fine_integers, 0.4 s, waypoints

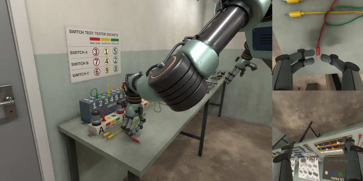R 428 -292 223, 42 -15 -89, -6 98 -19, 126, tips 0 -75 146, 12 74 147, -12 74 147. L 346 448 44, 0 0 -100, 36 -93 0, 13, tips 0 16 129, 12 -15 130, -12 -15 131. Base. Camera -226 696 420, 88 -39 -28, -40 -91 1
42800,-29249,22322,-1330,27001,-2483,12610,0,-7490,14558,1152,7365,14673,-1151,7365,14673,34563,44776,4387,30875,5772,-39,1343,0,1570,12938,1151,-1451,13042,-1152,-1516,13054,0,0,0

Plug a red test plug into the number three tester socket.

42791,-29253,22323,-1328,27008,-2471,12610,0,-7487,14559,1151,7361,14675,-1152,7361,14675,34302,44576,63,30797,6171,-47,1326,0,1562,12940,1151,-1531,13034,-1151,-1466,13005,5,1,1
